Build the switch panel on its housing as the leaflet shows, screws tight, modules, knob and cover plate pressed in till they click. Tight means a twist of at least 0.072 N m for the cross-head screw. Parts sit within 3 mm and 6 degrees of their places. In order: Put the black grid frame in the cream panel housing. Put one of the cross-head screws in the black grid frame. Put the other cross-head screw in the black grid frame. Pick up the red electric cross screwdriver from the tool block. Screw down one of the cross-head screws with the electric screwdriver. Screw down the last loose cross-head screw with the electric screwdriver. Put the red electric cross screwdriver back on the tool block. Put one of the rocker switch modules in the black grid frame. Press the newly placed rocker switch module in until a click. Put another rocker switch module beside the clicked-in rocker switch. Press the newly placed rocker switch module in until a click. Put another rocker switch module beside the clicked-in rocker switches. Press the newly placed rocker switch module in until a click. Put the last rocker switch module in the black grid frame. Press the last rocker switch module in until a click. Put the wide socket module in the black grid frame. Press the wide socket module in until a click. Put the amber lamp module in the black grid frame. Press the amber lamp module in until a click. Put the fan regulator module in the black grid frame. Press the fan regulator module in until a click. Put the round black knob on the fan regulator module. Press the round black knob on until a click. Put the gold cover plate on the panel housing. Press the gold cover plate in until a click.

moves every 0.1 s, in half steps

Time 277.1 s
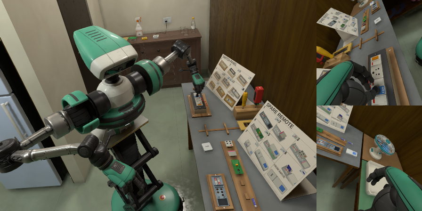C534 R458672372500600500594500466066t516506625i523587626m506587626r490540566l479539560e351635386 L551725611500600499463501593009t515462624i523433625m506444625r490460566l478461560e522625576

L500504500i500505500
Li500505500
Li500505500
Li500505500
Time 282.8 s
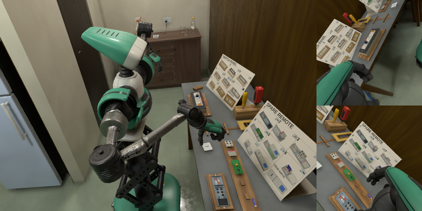C534 R541672427500600500594500534066t516506625i523587626m506587626r490540566l479539560e447635369 L472696665496600502414495552046t515484624i524423625m506422625r490460567l478461560e467599613

B504507546
B503505535
B502503522
B501502510
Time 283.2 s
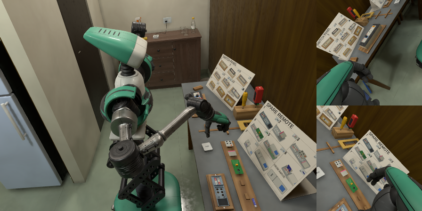C534 R548672438500600499591500542066t516506625i523587626m506587626r490540566l479539560e462635372 L458696669496600502410495544046t515484624i524423625m506422625r490460567l478461560e456599617

hold
hold
hold
hold
L502500501
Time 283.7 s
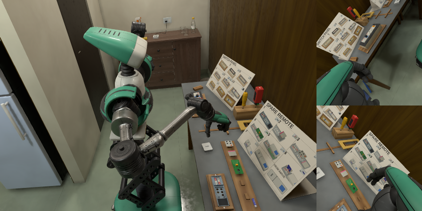C534 R548672438500600500591500542066t516506625i523587626m506587626r490540566l479539560e462635372 L458696669496600502410495544046t515484624i524423625m506422625r490460567l478461560e456599617

L508506505503500495500
L520516513509498489500
L537530523517494484500
L558540531523490479500
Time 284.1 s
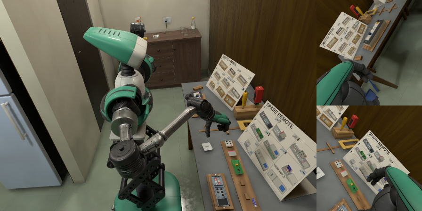C534 R548672437500600500591500542066t516506625i523587626m506587626r490540566l479539560e462635372 L464701673503599510409499541046t515484624i524423625m506422625r490460567l478461560e454600618

L575544539529488473500e463516510
L589546546532482471500e455522512
L601544546533476469500e457528513
L609540544531470472500e458534514
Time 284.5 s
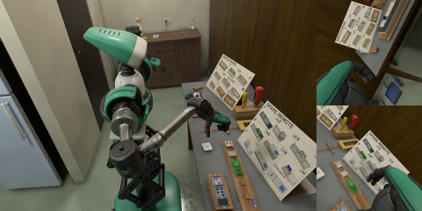C534 R548672438500600500591500542066t516506625i523587626m506587626r490540566l479539560e462635372 L483709683520592533405510529046t515484624i524423625m506422625r490460567l478461560e447604620

L614536536525466475500e460540515
L618530522518464483500e463544515
L618524503507466488500e468546513
L615516485497468493500e475548513
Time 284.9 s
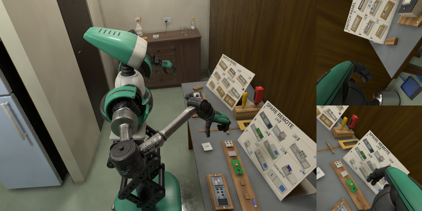C534 R548672438500600500591500542066t516506625i523587626m506587626r490540566l479539560e462635372 L507715687520587545402519506046t515484624i524423625m506422625r490460567l478461560e440613623

L609508464487470499500e484544511
L606500443477478502500e491542511
L597490426471488505500e496538510
L590478419470496507500e497534508
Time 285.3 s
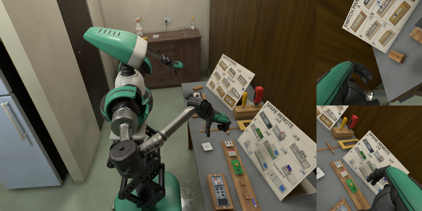C534 R548672438500600500591500542066t516506625i523587626m506587626r490540566l479539560e462635372 L528714674512594532402516490046t515484624i524423625m506422625r490460567l478461560e438622626

L578474412470502507500e503530507
L567468415474508505500e504524505
L551468421476510504500e502520504
L537470436482512503500
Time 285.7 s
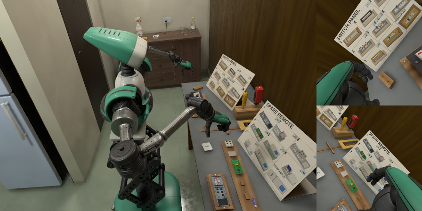C534 R548672438500600500591500542066t516506625i523587626m506587626r490540566l479539560e462635372 L541708657509599515401510493046t515484624i524423625m506422625r490460567l478461560e439627627

L525476456487508502500
L513486475492506502500
hold
L501500498
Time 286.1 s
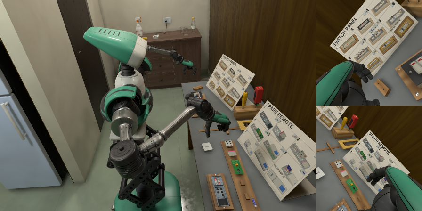C534 R548672438500600500591500542066t516506625i523587626m506587626r490540566l479539560e462635372 L543706652508599510400509497046t515484624i524423625m506422625r490460567l478461560e439628627

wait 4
L499500502
hold
L497500501
hold
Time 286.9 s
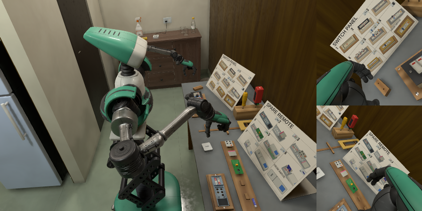C534 R548672438500600500591500542066t516506625i523587626m506587626r490540566l479539560e462635372 L543706652508599510400509497046t515484624i524423625m506422625r490460567l478461560e439628627

hold
L516498475
L534498446
L551500414499500502500
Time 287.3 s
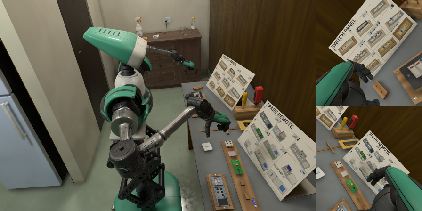C534 R548672438500600500591500542066t516506625i523587626m506587626r490540566l479539560e462635372 L546706647508599509400509497046t515484624i524423625m506422625r490460567l478461560e441628627

L558500399498500503500
L564500389496502502500
L565500387
L565500387497500501500
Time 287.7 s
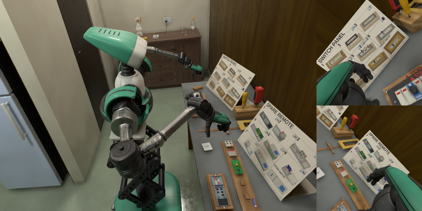C534 R548672437500600500591500542066t516506625i523587626m506587626r490540566l479539560e462635372 L558706625507600507400507497046t515484624i524423625m506422625r490460567l478461560e450633629

L565498387499500502500
L565498387499502502500
L565500387497502501500
L565502387496500502500e586550478
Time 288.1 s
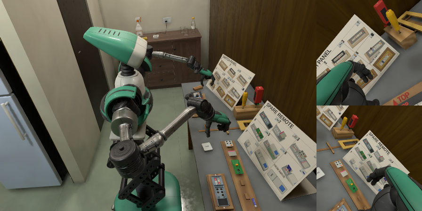C534 R548672438500600500591500542066t516506625i523587626m506587626r490540566l479539560e462635372 L571706602505600506400505498046t515484624i524423625m506422625r490460567l478461560e464644627

L565500387
L566498386499502502500
L563500386
L563500386497502501500
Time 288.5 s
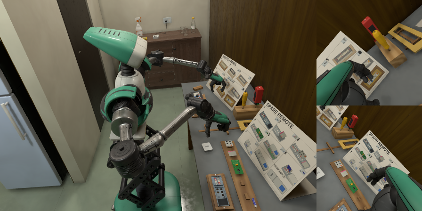C534 R548672438500600500591500542066t516506625i523587626m506587626r490540566l479539560e462635372 L584706579503600504400503498046t515484624i524423625m506422625r490460567l478461560e484654620

L563500386497502501500
L565500387e589522425
L565500387499500502500e583514420
L565498387497500501500e579510410
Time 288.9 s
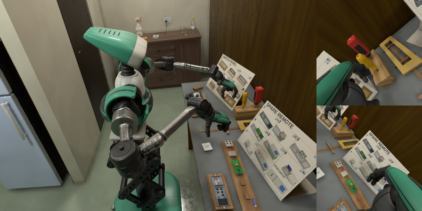C534 R548672438500600500591500542066t516506625i523587626m506587626r490540566l479539560e462635372 L597706555502600502400502499046t515484624i524423625m506422625r490460567l478461560e502659604

L562504388497502501500e572510403
L561520394497502501500e562510400
L555544404e550514397
L540576431e529524415
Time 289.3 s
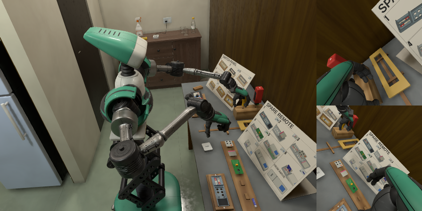C534 R548672437500600500591500542066t516506625i523587626m506587626r490540566l479539560e462635372 L610710533500600500400500500046t515484624i524423625m506422625r490460567l478461560e515661584

L525596459e512530435
L509596485
L501574498
L500544504
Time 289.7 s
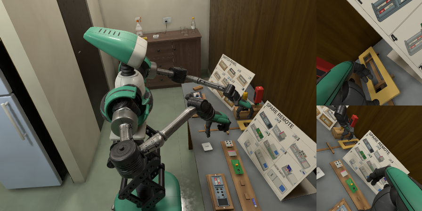C534 R548672437500600500591500542066t516506625i523587626m506587626r490540566l479539560e462635372 L613727527500600501400500500046t515484624i524423625m506422625r490460567l478461560e517667573

hold
hold
L499500502500500500500
L499502502
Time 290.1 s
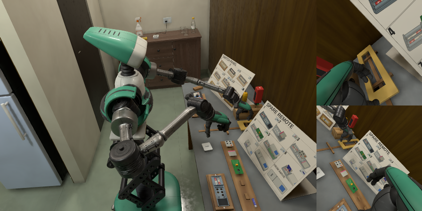C534 R548672437500600500591500542066t516506625i523587626m506587626r490540566l479539560e462635372 L613730527500600500400500500046t515484624i524423625m506422625r490460567l478461560e516667573

L497514501
L494528499
L492542495
L492546495500498500500
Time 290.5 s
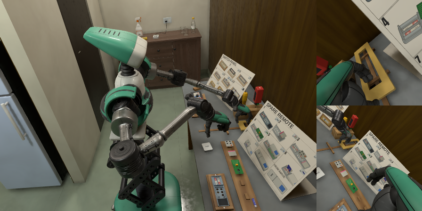C534 R548672438500600500591500542066t516506625i523587626m506587626r490540566l479539560e462635372 L612736527500600500400500500046t515484624i524423625m506422625r490460567l478461560e516670572

L493544496
L497536501
L500520500
L498508499
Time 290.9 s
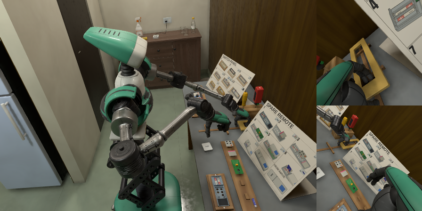C534 R548672438500600500591500542066t516506625i523587626m506587626r490540566l479539560e462635372 L611742526500600500400500499046t515484624i524423625m506422625r490460567l478461560e515672569

hold
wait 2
Lt500495500i500505500m500505500
hold
Lt500495500i500505500m500505500
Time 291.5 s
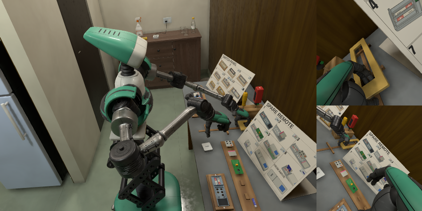C534 R548672438500600500591500542066t516506625i523587626m506587626r490540566l479539560e462635372 L611742526500600500400500499038t515480624i524427625m506427625r490460567l478461560e515672569

Lt500496500i500505500m500505500
Lt500496500i500505500m500505500
Lt500496500i500505500m500505500
Lt500495500i500505500m500505500
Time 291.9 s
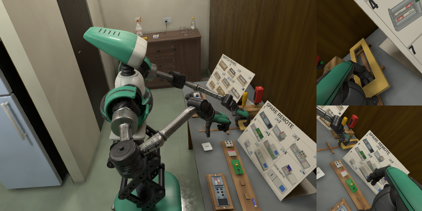C534 R548672438500600500591500542066t516506625i523587626m506587626r490540566l479539560e462635372 L611742526500600500400500499029t515476625i524433626m506433626r490460567l478461560e515672569

Lt500498500i500501500m500501500
Lt501484496i499507498m500507497r500500498l501500499
L500500500t503470489i498514495m499513494r500500497l501500497
Lt505461483i497519493m499518491r500500497
Lm499518492r500500497l501500497
Lt505462484i497520493m499519492r500500497
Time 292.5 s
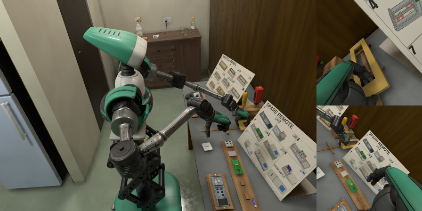C534 R548672438500600500591500542066t516506625i523587626m506587626r490540566l479539560e462635372 L611742526500600500400500499025t515474624i524434625m506433625r490460563l479461557e515672569

Lr500500497l500500498
Lr500500497l500500498
hold
Lr500499497l500499498
Lt502480494i499510497m500510496r500500499l500500499
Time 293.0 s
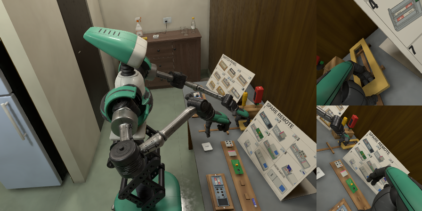C534 R548672438500600500591500542066t516506625i523587626m506587626r490540566l479539560e462635372 L611742526500600500400500499025t515474624i524434625m506433625r490460558l479460553e515672569

Lt501500500i500501500m500501500r500500501l500500501
Lt500501500i500499500m500499500
Lt500501500i500498500m500498500
Lt500501500i500498500m500498500
Lt500502500i500497500m500497500
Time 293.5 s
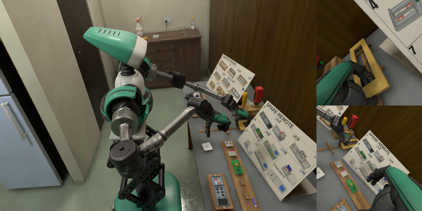C534 R548672438500600500591500542066t516506625i523587626m506587626r490540566l479539560e462635372 L611742526500600500400500499031t515477625i524431625m506431625r490460560l479460554e515672569

Lt500508499i500492500m500492500r500500502l500500502
hold
Lt500505500r500500502
Lt500501500r500500502l500500502
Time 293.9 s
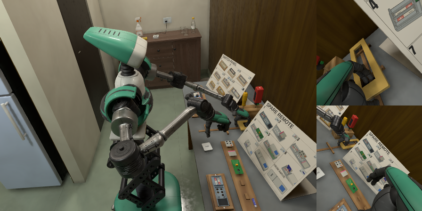C534 R548672438500600500591500542066t516506625i523587626m506587626r490540566l479539560e462635372 L611742526500600500400500499046t515484624i524424625m506423625r490460562l478460556e515672569

L500492500r500500502
L500478500t500499500r500500502
L500456500r500500502l501500502
L500434500e506474528
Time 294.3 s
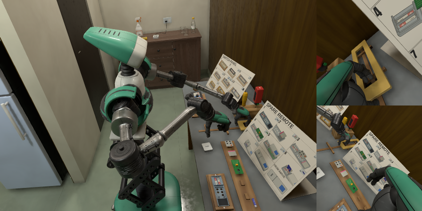C534 R548672437500600500591500542066t516506625i523587626m506587626r490540566l479539560e462635372 L611738526500600500400500499046t515484624i524423625m506423625r490460565l478460558e515671571

L500436500r500500501
L500464500
L498492499499500502500
L500500500
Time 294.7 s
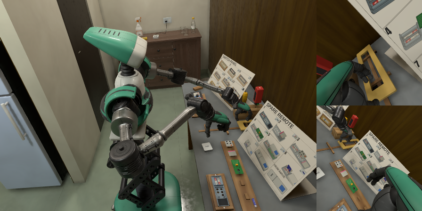C534 R548672438500600500591500542066t516506625i523587626m506587626r490540566l479539560e462635372 L611730526500600500400500499045t515484624i524423625m506423625r490460566l479460559e516668574

hold
L500506500
L498518499
L498534499
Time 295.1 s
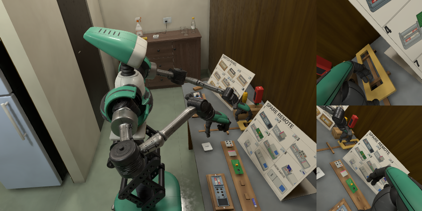C534 R548672438500600500591500542066t516506625i523587626m506587626r490540566l479539560e462635372 L611731526500600500400500499045t515484624i524423625m506423625r490460566l479460559e516668573

L498546499
L497548501
L498542499
L500526500
